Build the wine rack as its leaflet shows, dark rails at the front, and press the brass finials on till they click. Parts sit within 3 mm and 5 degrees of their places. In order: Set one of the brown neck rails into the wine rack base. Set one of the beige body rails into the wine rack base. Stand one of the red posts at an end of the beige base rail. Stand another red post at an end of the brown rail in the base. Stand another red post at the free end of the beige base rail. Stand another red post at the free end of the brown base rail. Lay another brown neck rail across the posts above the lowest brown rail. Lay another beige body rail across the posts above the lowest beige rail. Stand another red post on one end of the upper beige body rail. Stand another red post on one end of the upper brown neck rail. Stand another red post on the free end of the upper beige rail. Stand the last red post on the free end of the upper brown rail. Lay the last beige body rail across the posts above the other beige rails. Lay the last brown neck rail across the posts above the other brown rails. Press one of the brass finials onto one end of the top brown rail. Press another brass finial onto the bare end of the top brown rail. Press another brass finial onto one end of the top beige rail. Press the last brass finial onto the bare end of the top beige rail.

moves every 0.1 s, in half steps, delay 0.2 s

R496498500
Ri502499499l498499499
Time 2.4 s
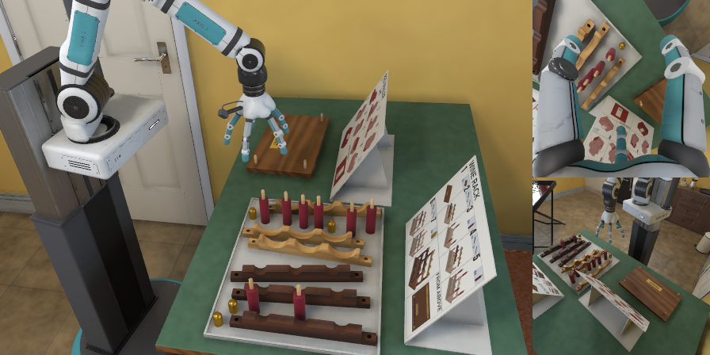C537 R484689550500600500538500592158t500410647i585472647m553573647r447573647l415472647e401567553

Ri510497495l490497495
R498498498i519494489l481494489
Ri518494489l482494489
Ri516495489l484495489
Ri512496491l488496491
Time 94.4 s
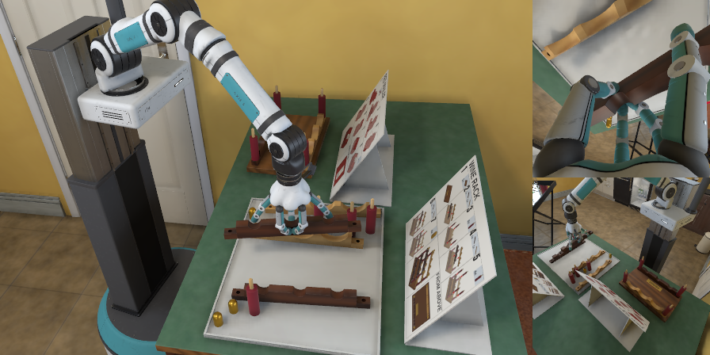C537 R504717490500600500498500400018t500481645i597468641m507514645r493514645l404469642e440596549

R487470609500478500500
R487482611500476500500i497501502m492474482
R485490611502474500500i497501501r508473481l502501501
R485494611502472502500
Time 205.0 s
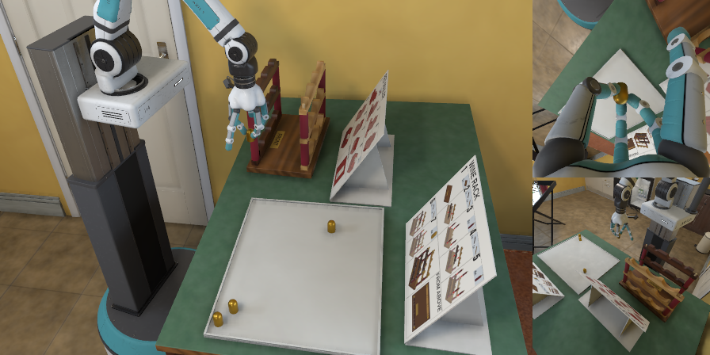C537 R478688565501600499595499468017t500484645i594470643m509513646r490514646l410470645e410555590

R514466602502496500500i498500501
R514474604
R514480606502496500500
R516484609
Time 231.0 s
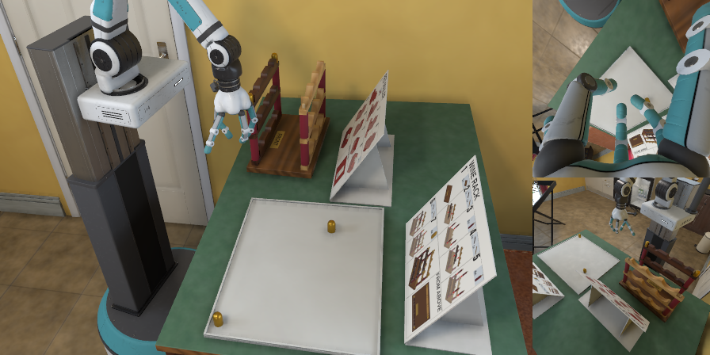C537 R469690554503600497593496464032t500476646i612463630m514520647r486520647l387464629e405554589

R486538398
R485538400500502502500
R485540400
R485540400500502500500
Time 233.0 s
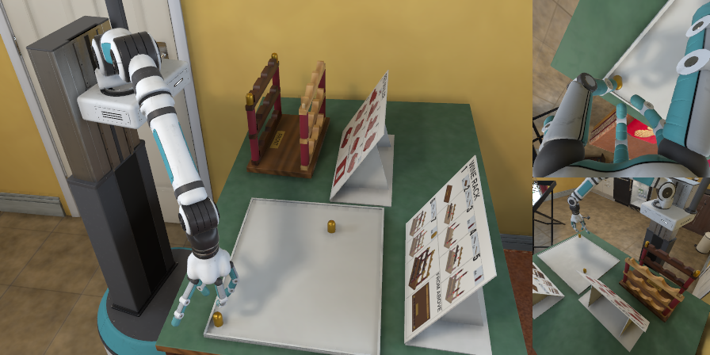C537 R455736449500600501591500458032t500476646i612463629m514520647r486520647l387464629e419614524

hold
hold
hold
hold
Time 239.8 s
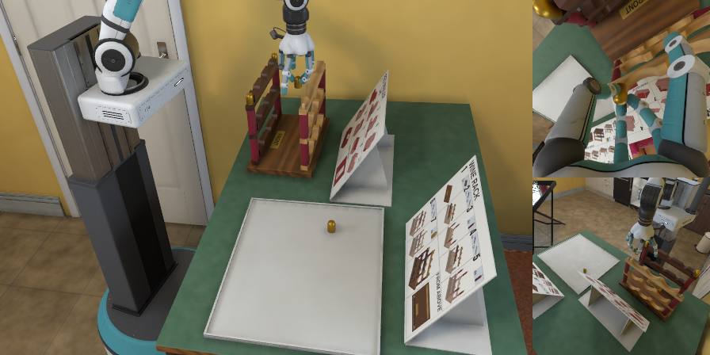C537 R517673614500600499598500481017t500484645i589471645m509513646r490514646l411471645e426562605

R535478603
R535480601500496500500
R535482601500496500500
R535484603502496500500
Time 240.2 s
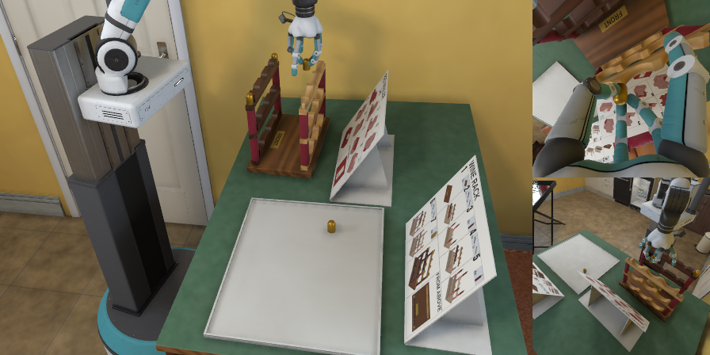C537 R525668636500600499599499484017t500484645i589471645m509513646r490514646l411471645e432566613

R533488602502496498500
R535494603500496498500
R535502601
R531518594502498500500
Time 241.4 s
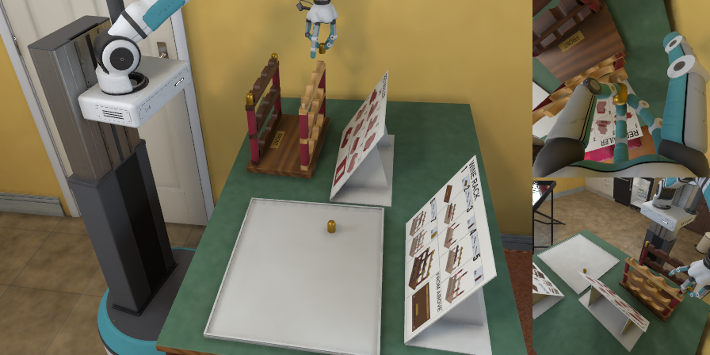C537 R541675680500600499599500489017t500484645i589471645m509513646r490514646l411471645e451593635

hold
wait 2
R496496496
R494496495
hold
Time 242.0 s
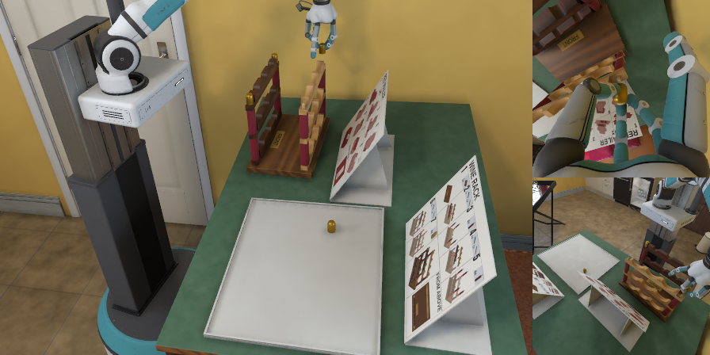C537 R541676680501600499599499490017t500484645i589471645m509513646r490514646l411471645e450592635

hold
R496498498
hold
R494498497500502498500
R492500499497502494500
R490502499497500490500
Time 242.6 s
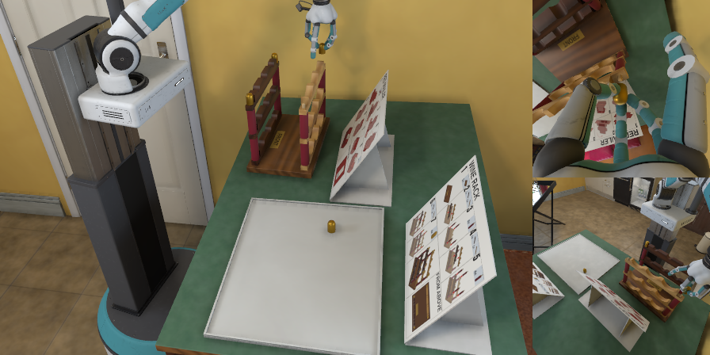C537 R540676679501600499599499489017t500484645i589471645m509513646r490514646l411471645e450592635

R492506499
R496510500
R498520500
R498524500
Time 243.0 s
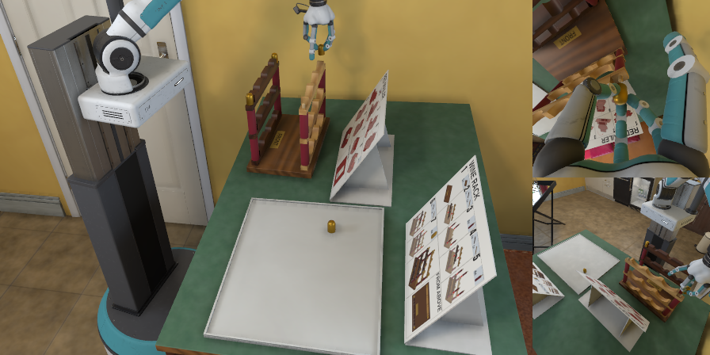C537 R539677679506600498599494489017t500484645i589471645m509513646r490514646l411471645e448588634

R496522498
R494516497
R496512498t499529477r519474476
R496512500
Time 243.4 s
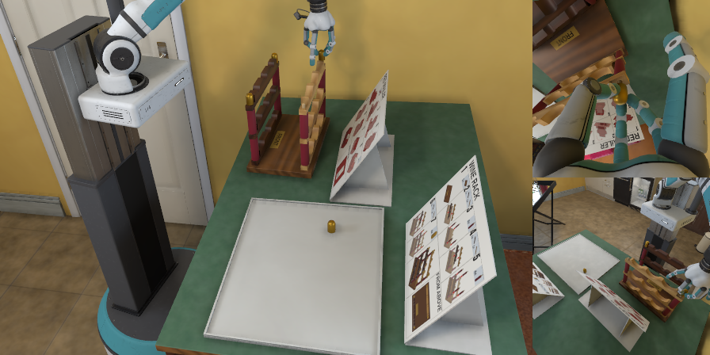C537 R540682679506600498599494489017t500484645i589471645m509513646r490514646l411471645e449590635

R496512500
R496512498
R496512498
R496514498
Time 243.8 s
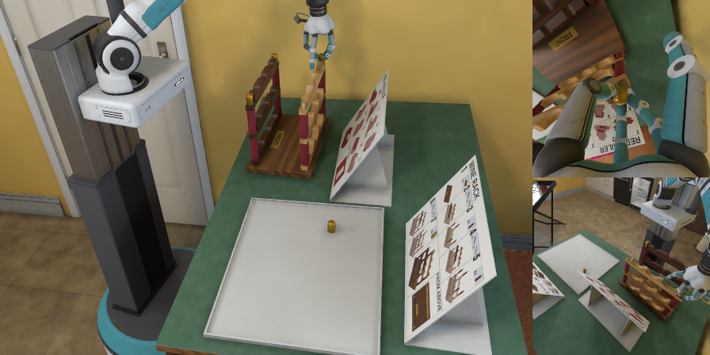C537 R540685679506600498599494489017t500484645i589471645m509513646r490514646l411471645e449591635

R496516500t499529478
R496524498t499528479m482476478
R496530498
R496536498t500530477m483475479r518475479
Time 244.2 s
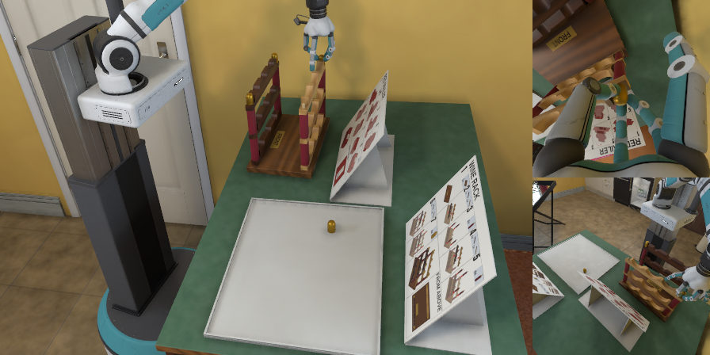C537 R540687679506600498599493489017t500485644i589471645m509513646r490515646l411471645e450592636

R496538498
R494540497
R494540497
R494536497
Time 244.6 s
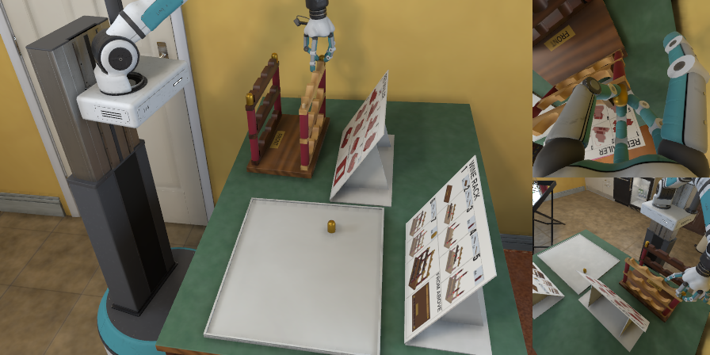C537 R540687679507600499599493489017t500485644i589471645m508514646r489515646l411471645e450593636

R494524495
R494512495
R496502496
R496494496
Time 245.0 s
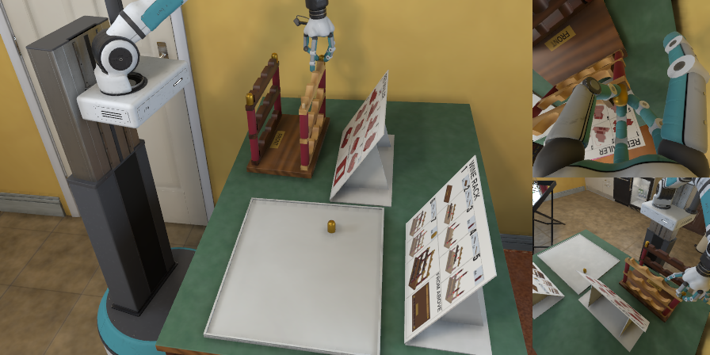C537 R540687679507600498599493489017t500485644i589471645m509514646r489515646l411471645e450593636

R494492497
R494490497
hold
hold
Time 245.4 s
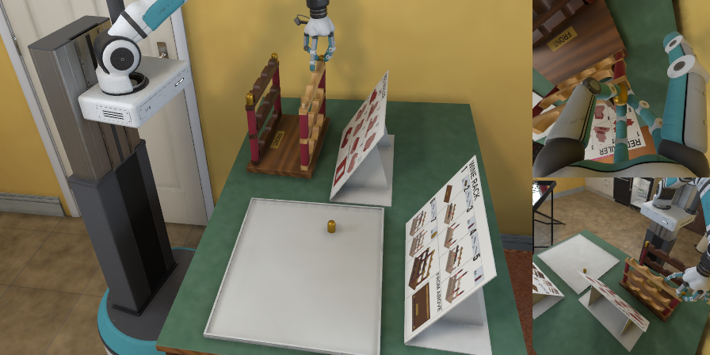C537 R540687679506600498599494489017t500485644i589471645m509514646r490515646l411471645e450592636

hold
R498502500
R498506500
R496504498
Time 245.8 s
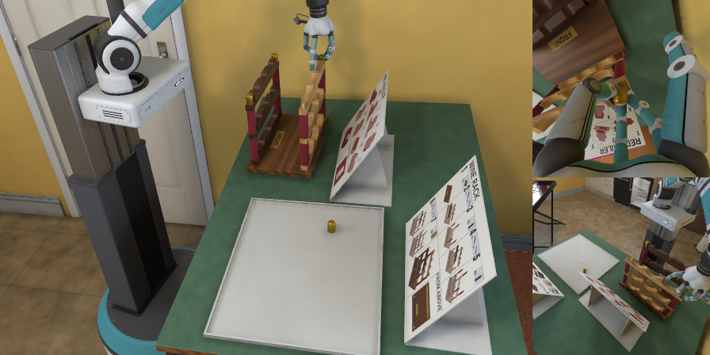C537 R540686679506600498599494489017t500485644i589471645m509514646r490515646l411471645e449591635

hold
R496502498
hold
Rt500523484m486480485r514480485
Rt500508496m495493496r505493496
Rt500499500m500500501r500500501
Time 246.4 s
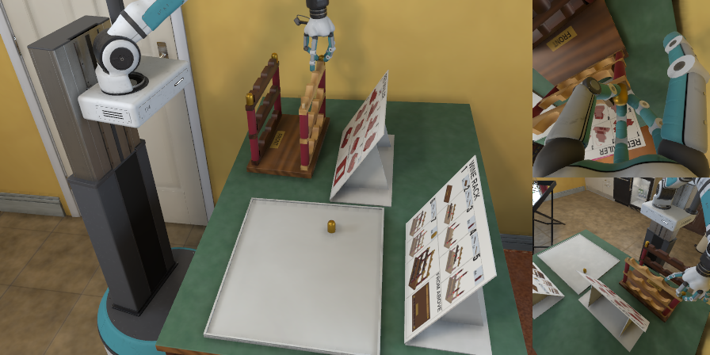C537 R540687679506600498599494489018t500485644i589471645m509514646r489515646l411471645e450592636

Rm500501500r500501500
Rt500500499m500500499r500500499
Rt500500499m500500499r500500499
Rt500497500i502499499m502502499r498502499l498499499
Rt500496500m502503499
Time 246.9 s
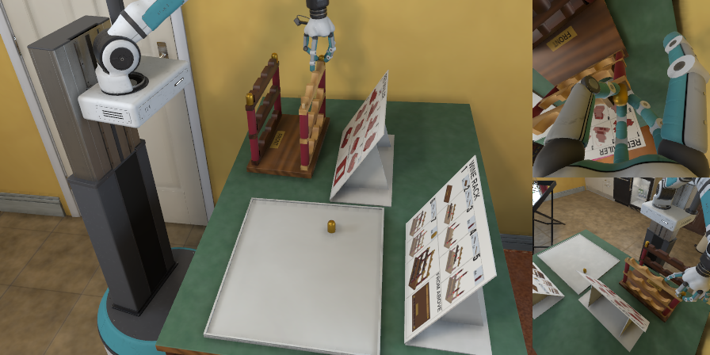C537 R540687679506600498599494489022t500483644i589471645m510515647r489517646l411471645e450592636

Rm502503500r498502500
Rt500499500m501501500
R496494498t500501500
R496480496
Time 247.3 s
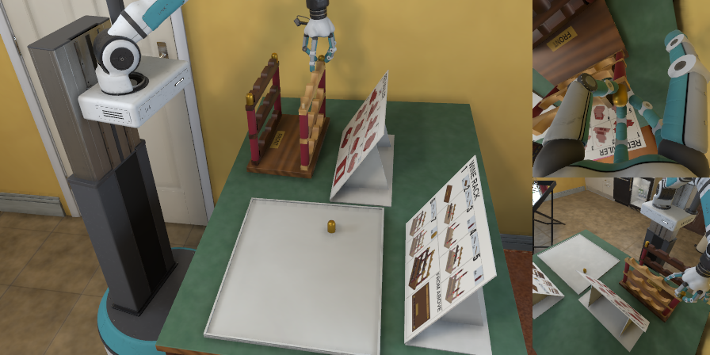C537 R540687679506600498599494489027t500479644i591470644m512518646r487519646l410471645e450592636

R498464486i504499498m501501500l495499497
R495454459t500498501i513496493l488496493
R494454429t500497502i516495490m502502501l487496492
R493464405t500497502i515495490l485495490
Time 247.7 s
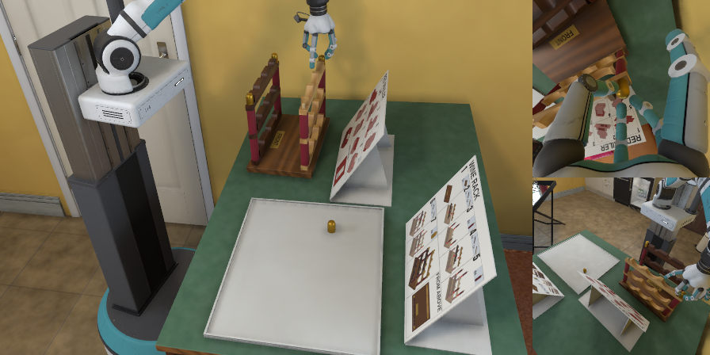C537 R540683677506600498599494489028t500480644i593470643m512518646r486519646l407470643e449590635

R492480394500502502500t500498501i510497492l488496491
R492492392i506498495
R494498393t500499500i503499497l496499496
R494502393500502502500
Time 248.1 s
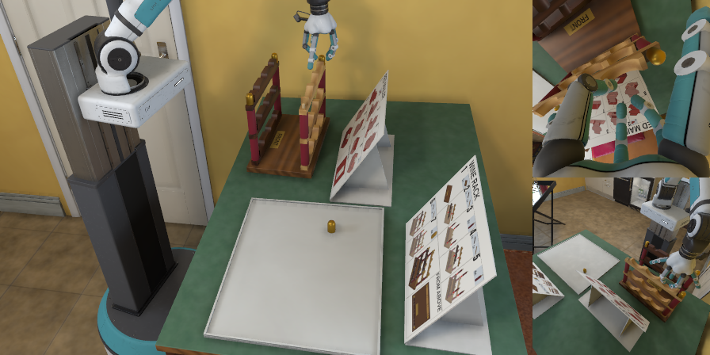C537 R539677657505600498599494488031t500477646i610464632m514520647r486519646l390464632e445581625

R492506392i501500499
R492508392
R492510392500502500500
R492510392
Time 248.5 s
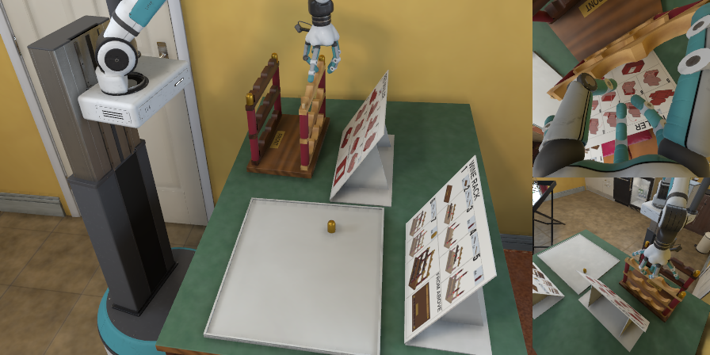C537 R538678634504600499599496487032t500476646i612464630m514520647r486519646l388464629e443576615

R492512392500502502500l499500500
R492512392500502502500
R494510393500502502500
R492510392500502502500
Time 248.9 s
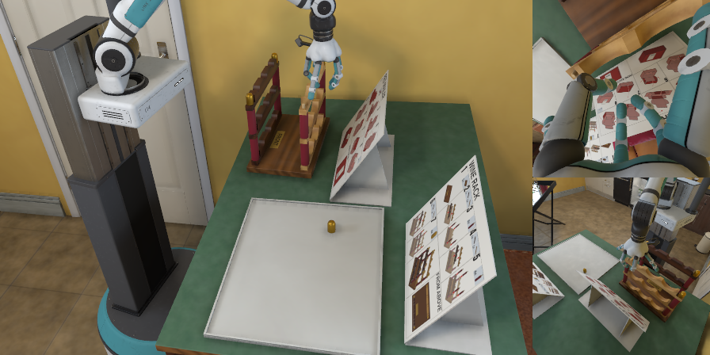C537 R537681610503600499599497486032t500476646i613464629m514520647r486519646l387463628e443574606

R492512392500504502500
R492512392
R494510393
R494512393500502500500
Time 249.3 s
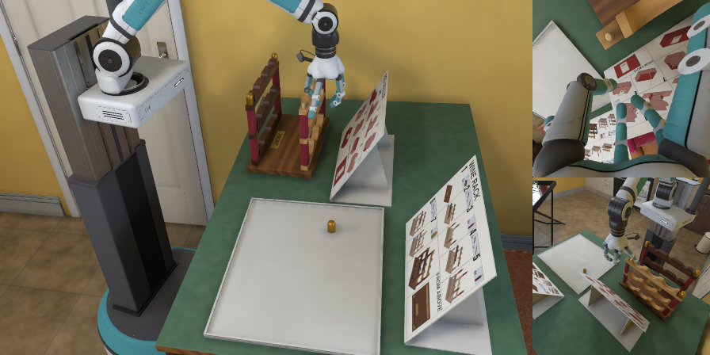C537 R536684587502600500599498484032t500476646i613464629m514520647r486519646l387464629e444575597

R492516394
R492524394500502502500
R494530397
R493540401
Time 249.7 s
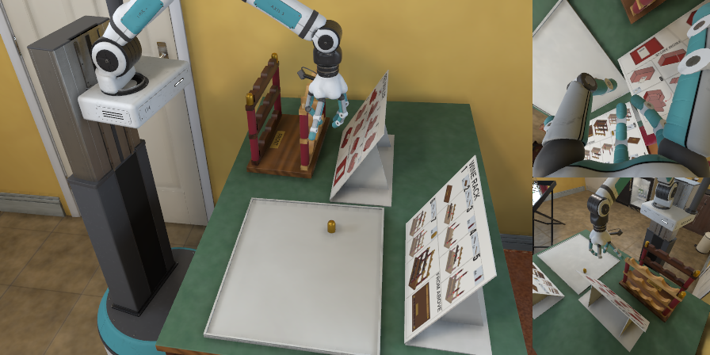C537 R535687564501600500599499483032t500476646i613464629m514520647r486519646l387464629e445578587

R493548407500502500500
R494560415
R495572423
R496582433
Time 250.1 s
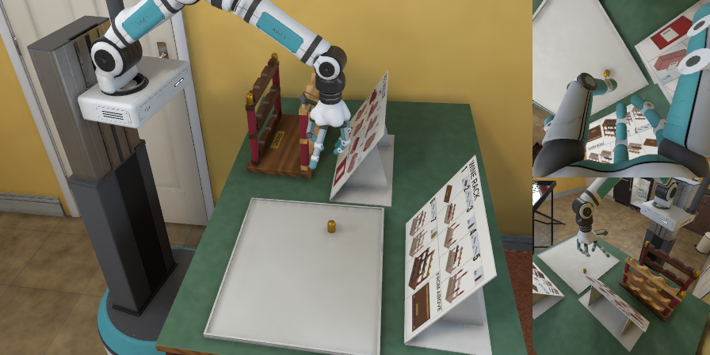C537 R534697543500600501598500482032t500476646i613464629m514520647r486519646l387464629e449585577

R494588445
R495596457498502500500
R495600469
R496598479
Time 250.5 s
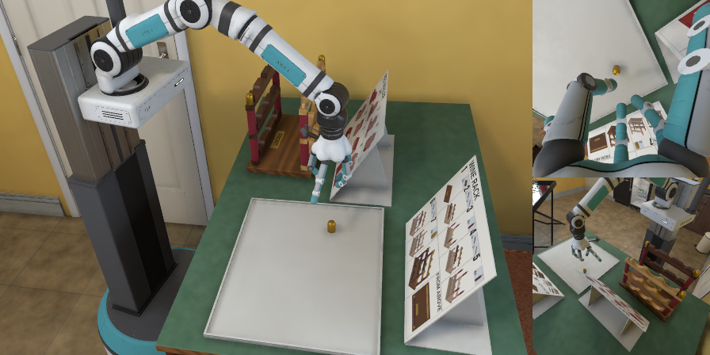C537 R534716530500600501598500482032t500476646i613464629m514520647r486519646l387464629e454598568

R497590490
R496572496
R496548500
R498522500
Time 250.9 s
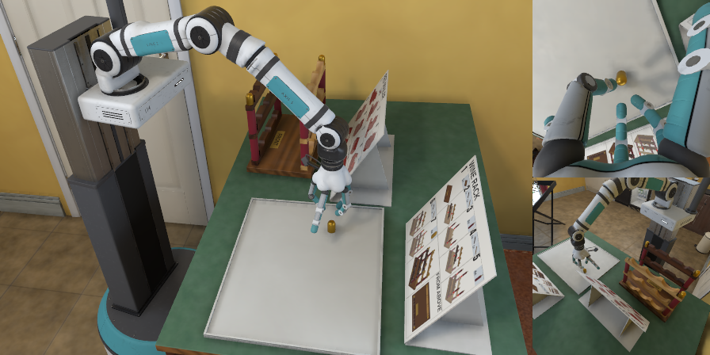C537 R533737526499600500598501481032t500476646i613464629m514520647r486519646l387464629e459613563

hold
hold
hold
hold
hold
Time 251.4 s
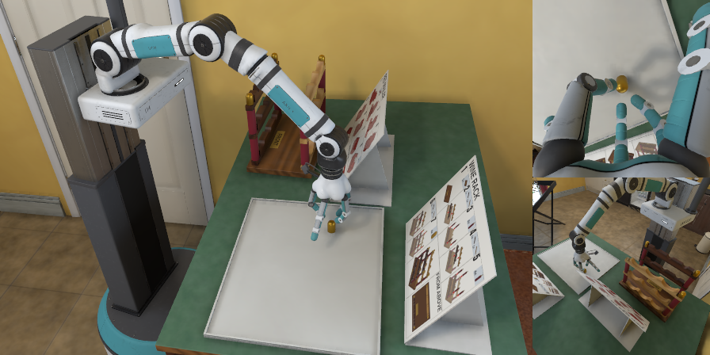C537 R533741526500600500598500481032t500476646i613464629m514520647r486519646l387464629e460618563

R498498502
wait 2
R498498500
hold
R498500500
R498508500
R500518498500498500500
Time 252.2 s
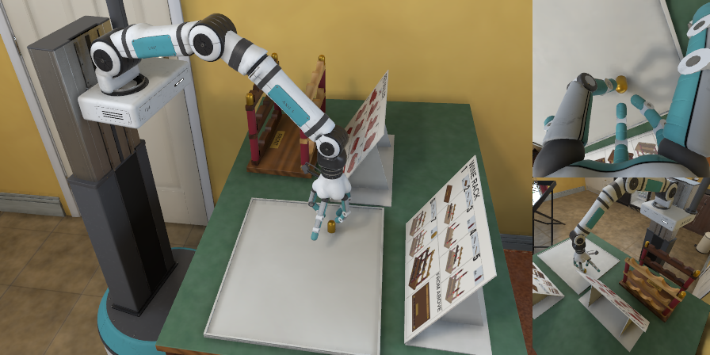C537 R533741526500600500598500481032t500476646i613464629m514520647r486519646l387464629e460618563

R500524498
R498524500
R498520500
R496518500
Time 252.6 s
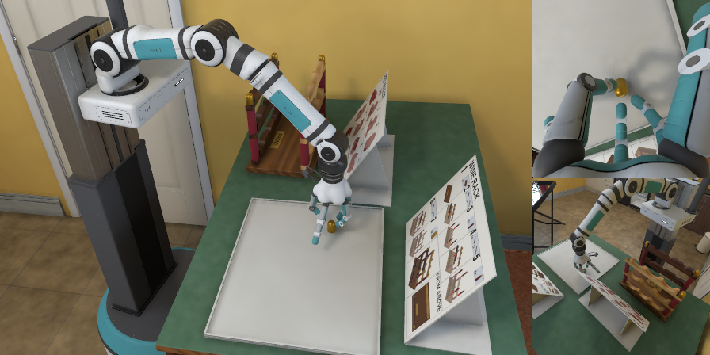C537 R534746526500600500598500482032t500476646i613464629m514520647r486519646l387464629e460621562

R496510500
R498500500
hold
hold
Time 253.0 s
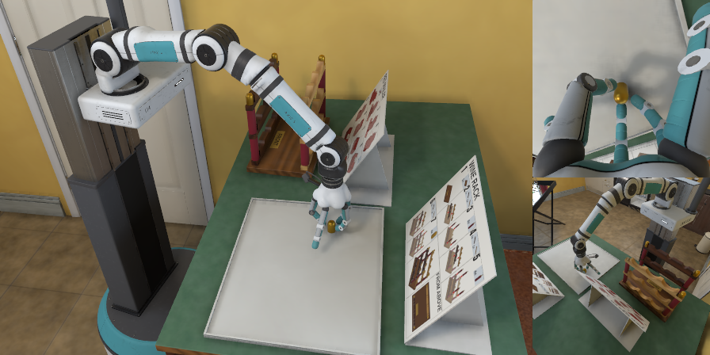C537 R534749526500600500598500482032t500476646i613464629m514520647r486519646l387464629e461624562

R498498500t500501500m499498500r500500501
Rt500505500m497496500r502497501
Rt500508500m495493500r504494500
Rt500510500m497496500r504493500
Rt500505500m497495500
Rt500506497m496494497r504495497l501500500
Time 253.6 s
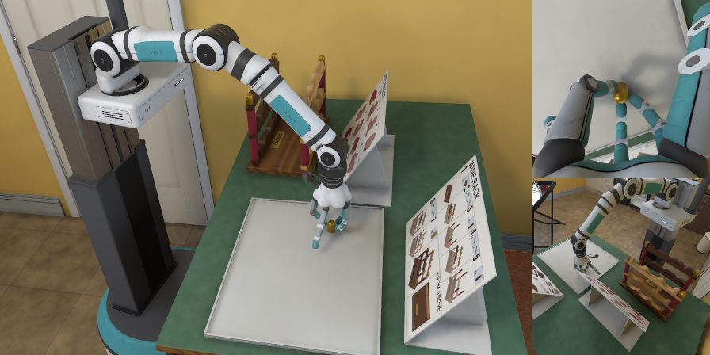C537 R534749526500600500598500482025t500480646i613464629m512516647r488517647l387464629e461624562

Rt500518488i495501504m489484489r511485489l503501503
Rt500528479i494502505m484478481r516478481l506502505
R498496500t500526481i494502505m485479483r515480484l506502505
R498480500t500526481i494502505m485479483r515480484l506502505
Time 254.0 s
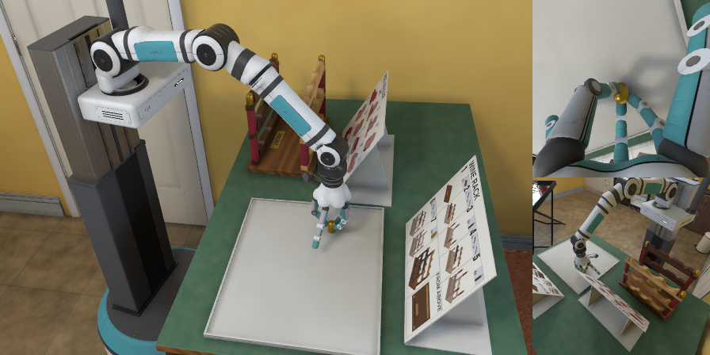C537 R534749526500600500598500482019t500483647i612464630m510514647r490515647l388464630e461624562

R498460500t500527479i494502505m484478481r516478482l506502505
R498434504t500528478i494502504m484477480r516477481l506502505
R495414507t500529478i494502504m483477480r517477480l506502504
R494400513t500530477i494502504m483476479r518476479l505501503
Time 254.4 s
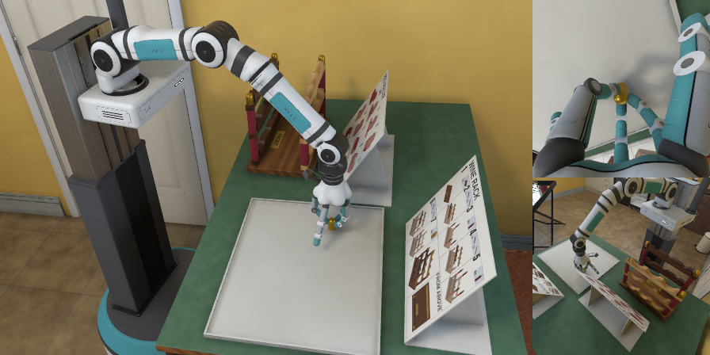C537 R534745526500600500598500482017t500484646i604466636m510514646r490514646l395466636e460621562

R492398521502502500500t500531476i493502504m482475478r518476478l504501502
R492400531i493502504r518475478l505501503
R489402539500502502500i494502503l505502503
R488406549500504502500i495502503l505502503
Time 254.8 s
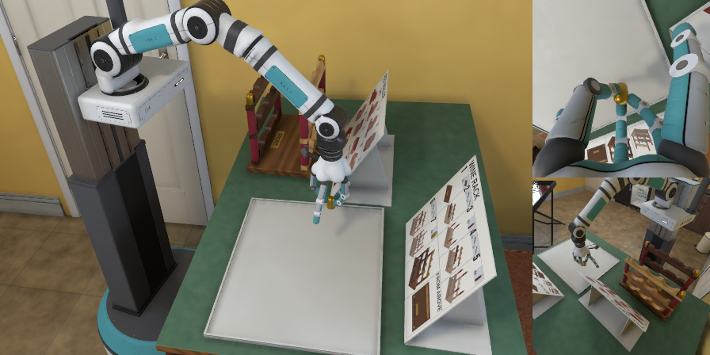C537 R533725529500600500598500481017t500484645i597469641m510514646r490514646l402468641e457605566

R487412557500504500500
R485420565500506500500
R484426573500506500500
R483432579502506502500
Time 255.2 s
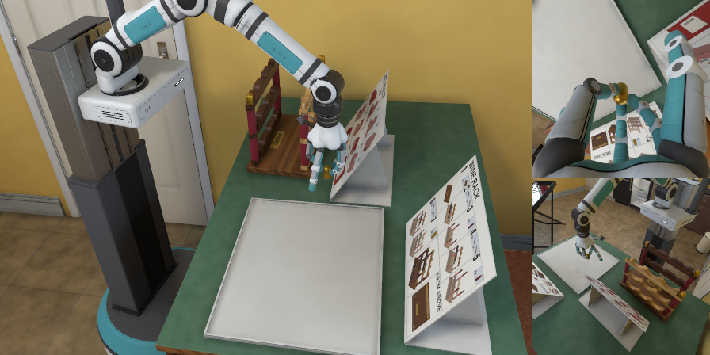C537 R531706539500600500598500479017t500484645i590471645m509514646r490514646l407470644e451589573

R480438582502508502500
R480446586500510500500
R480452590500510500500
R479454592500510500500
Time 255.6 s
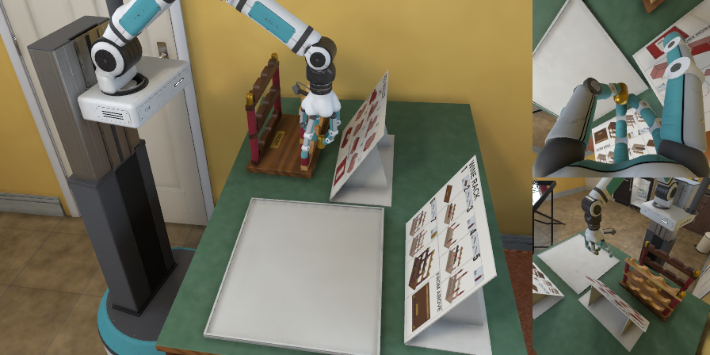C537 R528691556500600500596500474017t500484645i589471645m509514646r490514646l408470644e444577582

R479456592500508500500
R479458594502508500500
R479462594502508500500
R478466590500508502500
